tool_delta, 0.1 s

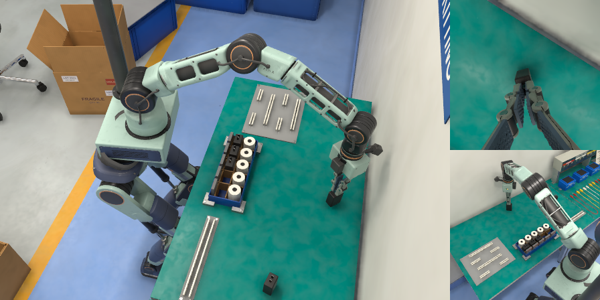R 344 1117 730, 0 100 0, 50 0 -87, 6. Base. Camera 2000, 0 79 62, 100 0 0

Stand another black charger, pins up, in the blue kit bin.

R500499476500500500494
